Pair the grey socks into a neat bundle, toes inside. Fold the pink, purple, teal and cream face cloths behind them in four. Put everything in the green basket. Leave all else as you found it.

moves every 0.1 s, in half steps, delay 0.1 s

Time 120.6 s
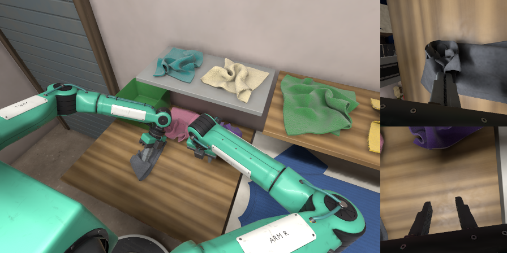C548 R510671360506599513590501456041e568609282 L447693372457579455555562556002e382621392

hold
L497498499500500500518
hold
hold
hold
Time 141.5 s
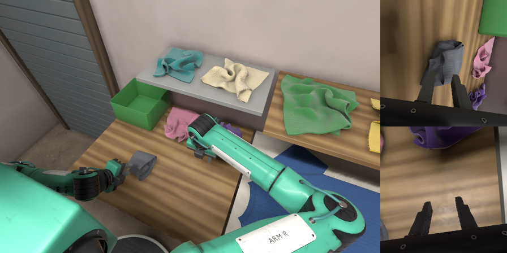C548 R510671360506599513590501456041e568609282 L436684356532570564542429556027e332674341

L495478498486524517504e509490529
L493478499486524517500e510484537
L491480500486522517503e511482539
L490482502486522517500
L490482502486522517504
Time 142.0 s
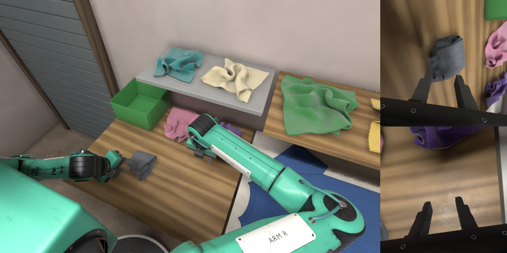C548 R510671360506599513590501456041e568609282 L434678356532582547565445553038e334671348

L489482505486522517500
L488484508487522519503
L487486510489522518500
L486484513488522517504e503464549
L485486516486522517500e498448563
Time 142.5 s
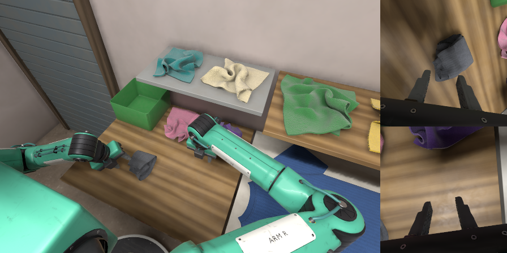C548 R510671360506599513590501456041e568609282 L432674358525592529583464543045e337666357

L485488516486522517504e497444561
L487490519486522517500e496442554
L486490522486522517503e495440553
L486490526486522517500e495438548
L485490529486522517503e496440546
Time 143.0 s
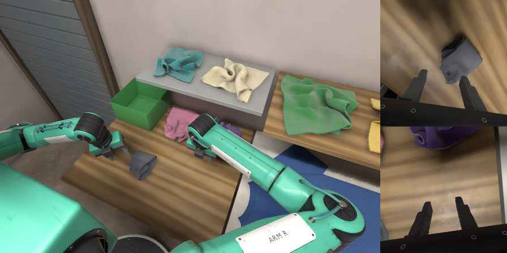C548 R510671360506599513590501456041e568609282 L428671363513598513595484527056e336651373

L486494528488520517500e496444539
L489496525489518514500e498450534
L492496517493512508500e498458525
L494498511495506504500e500472515
hold
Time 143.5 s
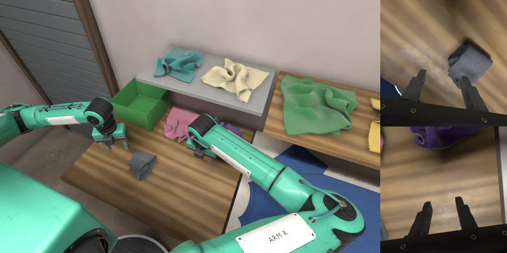C548 R510671360506599513590501456041e568609282 L425670371501600501599499511059e335636383

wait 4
L499500498
hold
hold
hold
L505504498501504502500e510494507
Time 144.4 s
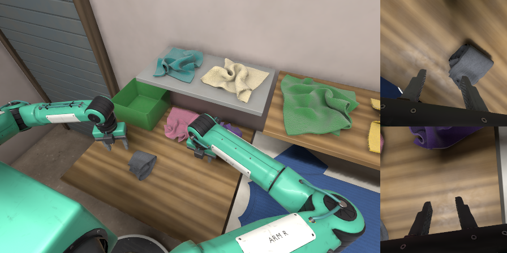C548 R510671360506599513590501456041e568609282 L425670371500600500599500510059e335635384

L514510496500506500493e515492509
L524518496500510500500e523500507
L533526496500514500484
L541536494500518500500
L541540494500522500476
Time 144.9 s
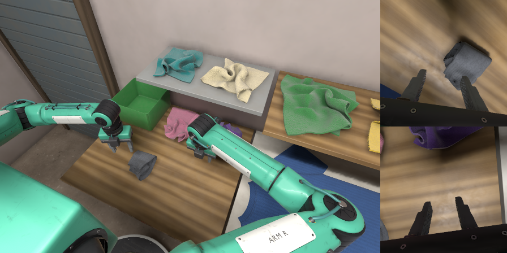C548 R510671360506599513590501456041e568609282 L430674371499600500600501502059e340635385

L535538495502524499500
L527536497501522497500
L516532497499514498500
L507528497
L504526498
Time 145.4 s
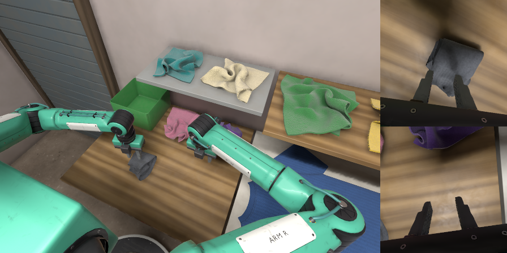C548 R510671360506599513590501456041e568609282 L439685370499600500599501483035e348639384

L502526499
L502522499
L501520497
L501514497
L500510500
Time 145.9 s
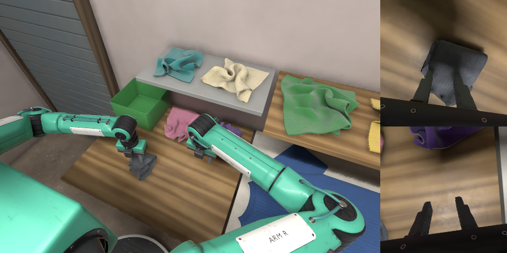C548 R510671360506599513590501456041e568609282 L440692370499600500599500483035e348642383

L500506500
L499504498
hold
hold
hold
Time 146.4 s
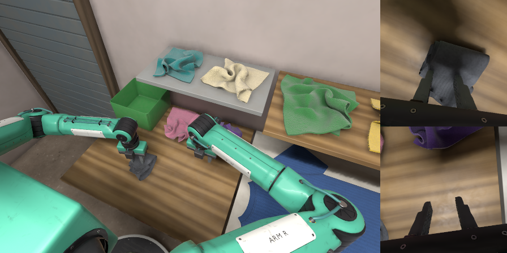C548 R510671360506599513590501456041e568609282 L440694370500600500599500483035e348643382

hold
hold
L499500498
hold
L497500499
L497500499
hold
L499500498
hold
L499500498
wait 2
L499502498
hold
L497498499
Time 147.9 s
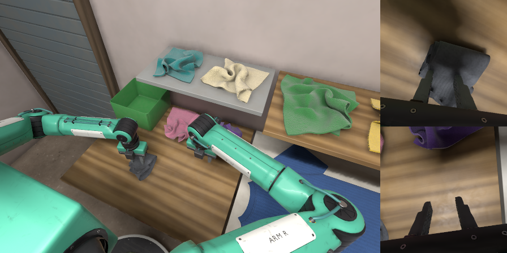C548 R510671360506599513590501456041e568609282 L440695370500600500599500483035e348643382

L497498499
hold
hold
L497500499
L494500501
L484500503
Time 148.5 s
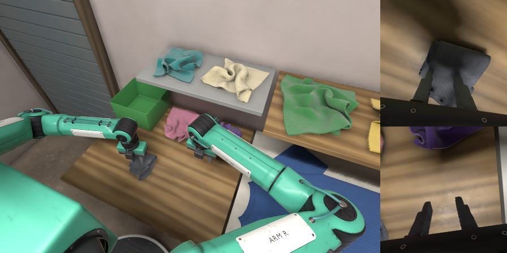C548 R510671360506599513590501456041e568609282 L440695370500600500599500483035e348643382

L473500503
L464500508
L458500510
L456500509
L456500509
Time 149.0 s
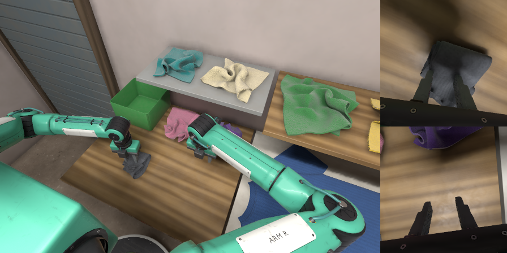C548 R510671360506599513590501456041e568609282 L431695372500600500599500483035e340642381

L456500509
L454500510
L454500510
L456500509
L456500509502498499500
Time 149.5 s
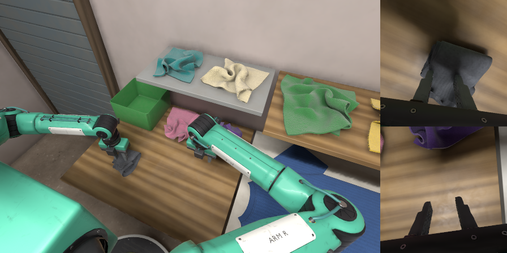C548 R510671360506599513590501456041e568609282 L419695375500600500599500483035e327638379

L456500509
L456500509
L456500509
L456500509
L456500509
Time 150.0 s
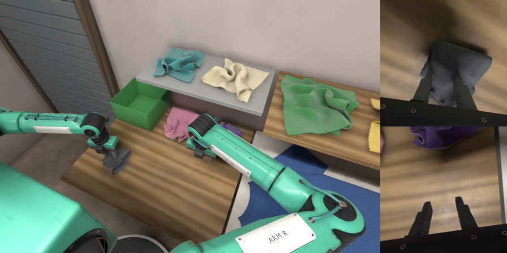C548 R510671360506599513590501456041e568609282 L407695378500600500599500484035e315634375

L456500509
L456500509
L456500509
L458500508
L459500507
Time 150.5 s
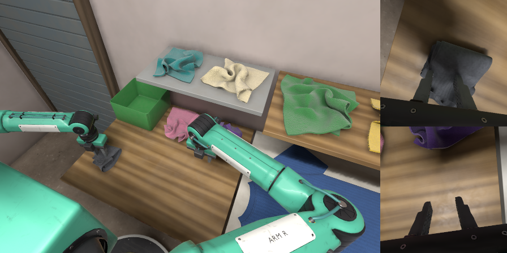C548 R510671360506599513590501456041e568609282 L395695381500600500599500484035e304628371

L462500508
L470500507
L481500502
L489500500
hold
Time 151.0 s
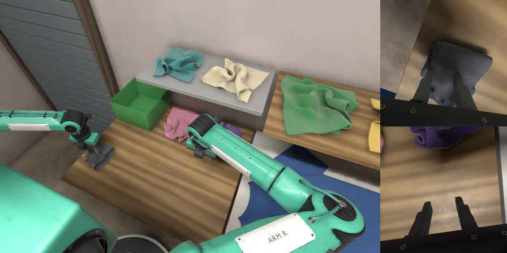C548 R510671360506599513590501456041e568609282 L387695383500600500599500484035e297623367

hold
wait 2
L499492498
L499482498
L502468499
L504456500
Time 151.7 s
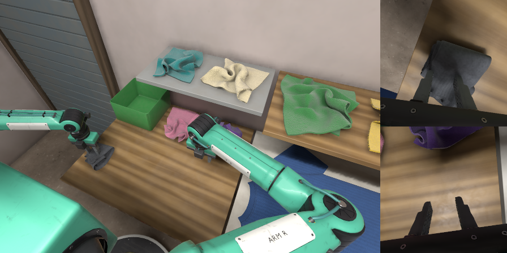C548 R510671360506599513590501456041e568609282 L387693383500600500599500484035e297622367

L507450501503502501500
L511446506506504499500
L523448507509504496500
L534454511511506495500
L548456513511506495500
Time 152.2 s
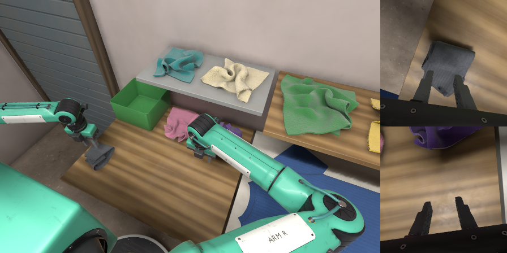C548 R510671360506599513590501456041e568609282 L390680384502600504598499482035e298619369

L558460516512506497500
L560470517512506497500
L555476515509506496500
R499498498 L539484509507504497500
L522490505
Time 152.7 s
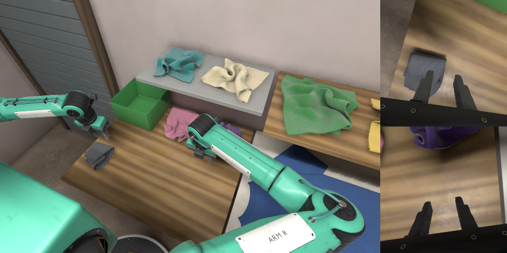C548 R510671360506599513590501456041e568609282 L405671389506599514597498476035e309623377

L510496502
hold
hold
hold
R492500501502500499500
R484502507504500498500
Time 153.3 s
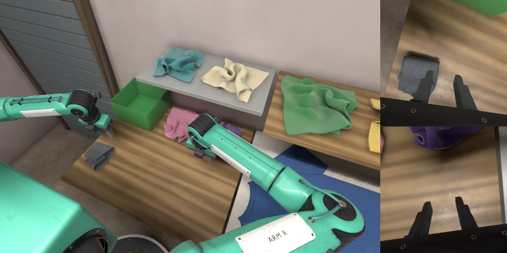C548 R510671360506599513590501456041e568609282 L408670390507599516597497475035e312624379

R468506517507500497500
R457510526510498493497
R448516535514498492500
R442520542518498492500
R443522543518498492500
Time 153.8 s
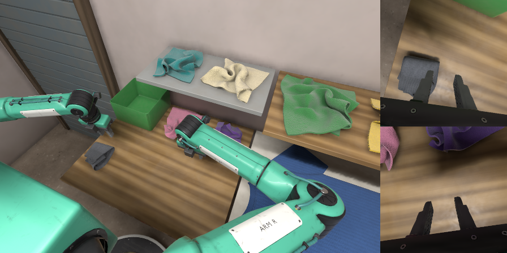C548 R501673366510597521590500457038e563613291 L408670390507599516597498475035e312624379

R447524544518498492500
R452526544518498492500
R456530544518498492500
R462532546520498491500
R467534548522498490500
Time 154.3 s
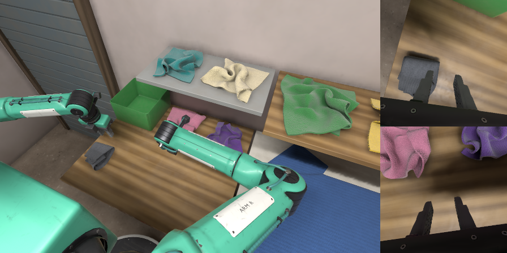C548 R486681379517591537591500458038e552620304 L408670390507599516597497475035e312624379

R475532546520498491500
R483528541516500493500
R491520528511500495500
R494512516507500497500
R498504505
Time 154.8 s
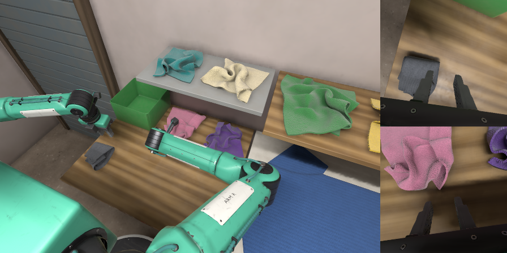C548 R480690391524583551591499458038e543627311 L408670390507599516597497475035e312624379

hold
hold
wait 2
R504498498
hold
R503498497
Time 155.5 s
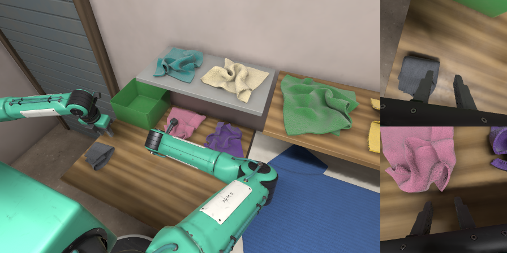C548 R480690392524582552591500458038e543627312 L408670390507599516597497475035e312624379

hold
hold
R500500500
R501504502
R502508505
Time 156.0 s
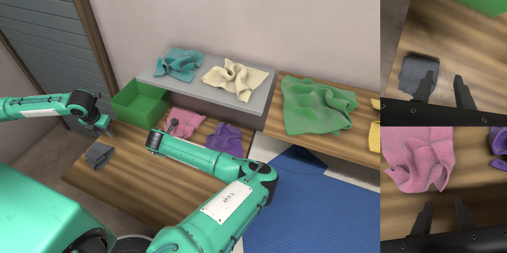C548 R480691392524582552591500458038e543627311 L408670390507599516597497475035e312624379

R506512508
R505514511501498502500
R506514513
R507512516
R508508518
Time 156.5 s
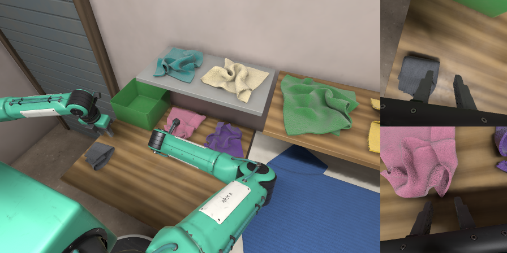C548 R481695396523582552591500459038e542629312 L408670390507599516597497475035e312624379

R508506518
R508504518
R507502516
R507502515
R507500510
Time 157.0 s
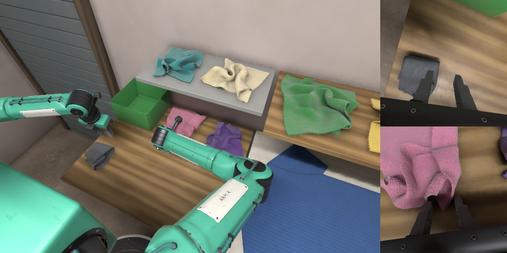C548 R483696401523582552591500459038e540629313 L408670390507599516597497475035e312624379

R504498505
R503498501
R501498497500500500497
R501498497
hold
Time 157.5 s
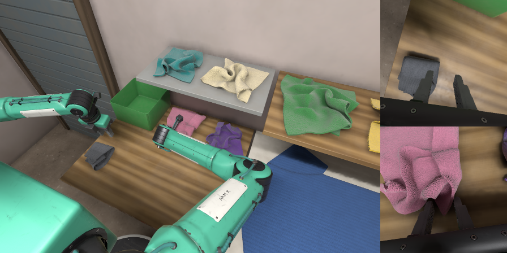C548 R484697403523582552591500459035e540628314 L408670390507599516597497475035e312624379

hold
hold
R501498497500500500490
R501498497500500500490
R501498497500500500492
hold
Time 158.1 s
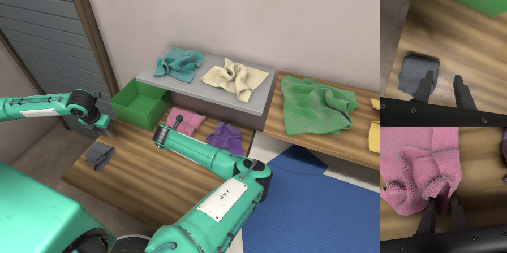C548 R484697403523582552591500459017e540628314 L408670390507599516597497475035e312624379

hold
hold
R499498498502500499492
R499498498502500499492
R501498497500500500495
R501498497
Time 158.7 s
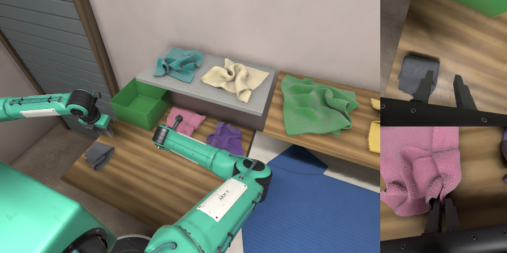C548 R484697403524582553591500459007e540628314 L408670390507599516597497475035e312624379

hold
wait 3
R501496493
R501492487501502502500
R502488475500506504500
R502484466501508506500
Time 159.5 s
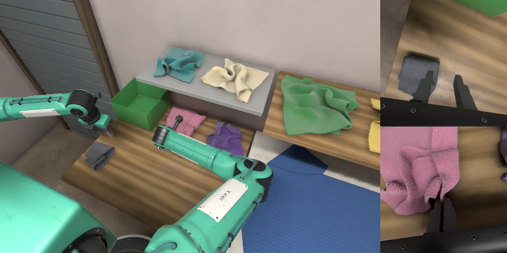C548 R484696402523582552591501458003e540628313 L408670390507599516597497475035e312624379

R503480457501510508500
R505480452500510509500
R506486449500510509500
R507490448498512510500
R507492448498510514500
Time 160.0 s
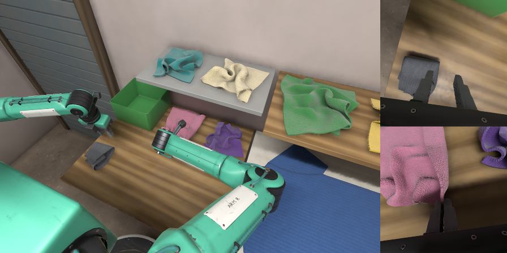C548 R485692390522584550587507451003e546628307 L408670390507599516597497475035e312624379

R507494448497508517500
R506498447496508520500
R507498447496508520500
R507498448496508520500
R509498448496508520500
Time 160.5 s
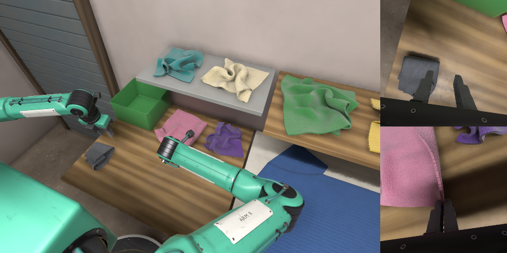C548 R487691376512588546580518443003e554629295 L408670390507599516597497475035e312624379

R512498449496508520500
R512496449496508520500
R511498447496508520500
R511498447496508520500
R514498448496508520500
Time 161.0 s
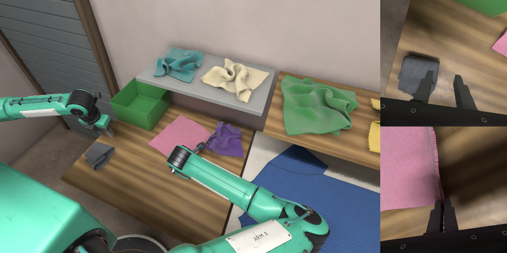C548 R490690362499591541571530436003e562628280 L408670390507599516597497475035e312624379

R515498447496508520500
R516498449496508520500
R514498448496508520500
R513498452497508517500
R513498461497506512500
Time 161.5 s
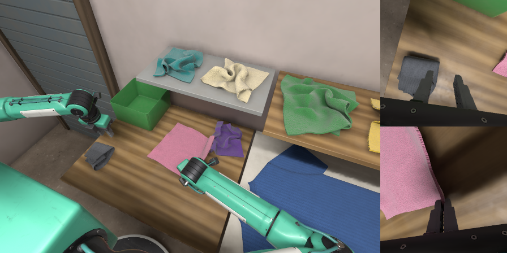C548 R494690348485591538560539430003e568624263 L408670390507599516597497475035e312624379

R510500474498504510500
R505500482499502507500
hold
L499498498
R499498498
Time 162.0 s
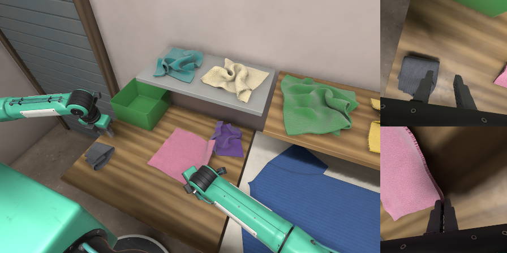C548 R497690342479590537554542427003e570621254 L408670390507599516597497475035e312624379

hold
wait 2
R497498499
hold
R497500499
hold
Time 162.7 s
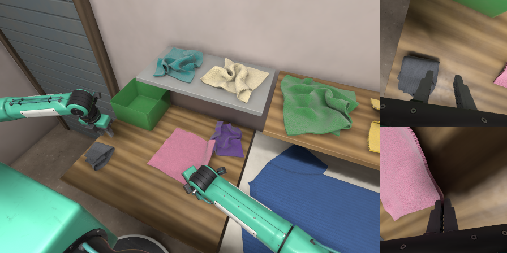C548 R496690342479590537554542427003e570621254 L408670390507599516597497475035e312624379

hold
R499498498
L501498497500502500500
L506498495500506500500
L514500492501512502500
L523500487502520504500e524500515
L530500484502526504500
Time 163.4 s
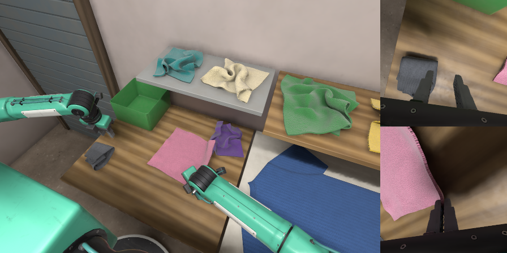C548 R496690342479591537554542427003e570622254 L410670389507599516596498471035e314624379

L536500482502532504500
L537502481502534504500
L537504481502534504500
L535506480500536504500
L534506482501536506500
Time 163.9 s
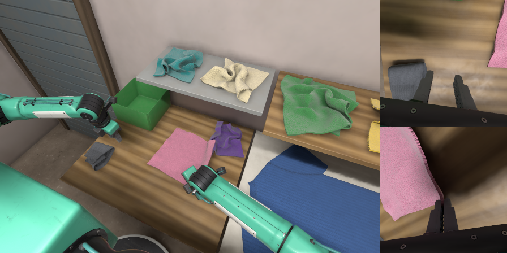C548 R496690342479590537554542427003e570622254 L420671385507599515583502444035e324626384

L534508482502534505500
L534510482502534504500
L530510484502536504500
L528510485502536504500
L528512485500534504500
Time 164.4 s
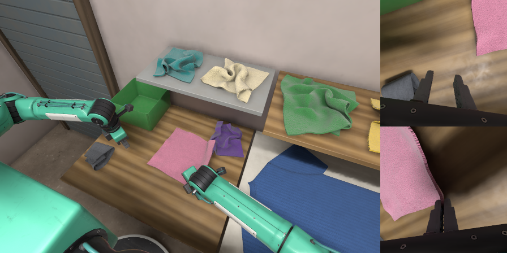C548 R496690342479590537554542427003e570622254 L429674380507599513559506419035e334627387

L528514485500534504500
L528514485502534504500
L526514484502534505500e533498509
L523514487502534505500e531494510
L523516487502536504500
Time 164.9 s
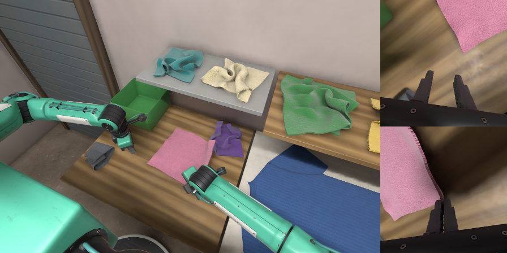C548 R496690342479590537554542427003e570621254 L437678377506599512529509405035e343628389

L521516488500536504500
L519516489500534504500
L519518489502534504503
L519516489502534504500
L517516490502534504500
